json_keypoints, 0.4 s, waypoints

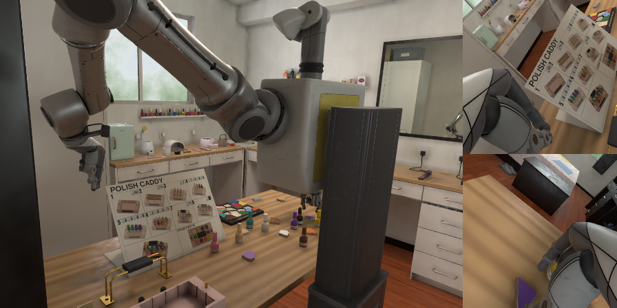R 302 -510 56, -3 0 -100, -100 -4 3, 31, tips 13 18 134, 16 83 135, 7 47 80, -11 43 72. L 405 452 331, 2 -2 -100, -75 66 -3, 0, tips 17 -41 133, 19 -54 135, 7 -47 74, -11 -44 65. Base. Camera -406 760 579, 69 -70 -19, -71 -71 3
{"right": {"points": [305.9, -509.7, 175.5, 327.2, -508.9, 54.6, 276.2, -510.7, 56.4], "thumb": [13.3, 18.0, 133.8], "index": [16.3, 83.5, 135.4], "middle": [6.7, 47.1, 79.9], "ring": [-10.7, 43.5, 71.9]}, "left": {"points": [402.2, 453.7, 450.6, 397.5, 458.3, 330.4, 412.5, 445.1, 330.9], "thumb": [17.0, -41.0, 133.3], "index": [19.5, -53.8, 135.2], "middle": [7.2, -47.5, 74.0], "ring": [-10.7, -44.1, 65.5]}, "base": [0.0, 0.0, 0.000]}

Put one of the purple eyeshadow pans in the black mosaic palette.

{"right": {"points": [306.8, -508.1, 136.3, 329.0, -507.0, 15.7, 277.9, -508.8, 17.1], "thumb": [13.1, 18.2, 133.8], "index": [16.3, 83.5, 135.1], "middle": [6.6, 47.1, 80.3], "ring": [-10.7, 42.8, 71.3]}, "left": {"points": [402.6, 453.7, 450.6, 397.8, 458.2, 330.3, 412.8, 445.0, 330.9], "thumb": [18.0, -44.7, 132.5], "index": [19.4, -56.5, 135.1], "ring": [-10.7, -44.1, 65.4]}}
